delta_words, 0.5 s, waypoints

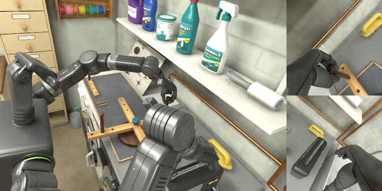R 150 429 309, 0 100 0, 90 0 44, 96, tips 15 -12 123, 21 106 124, 4 106 125, -13 107 122, -28 104 102. L 166 570 789, 0 100 0, -97 0 -25, 8, tips 16 -38 125, 23 -62 123, 4 -60 121, -10 -40 66, -21 -39 60. Base. Camera 762, 4 57 82, 100 -8 0

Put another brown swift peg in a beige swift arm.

R away 1 tipaway 0 L down 13 away 1 tipaway 0 close 8t499491497i499505498m500503499r500500500l500500500 B500500500
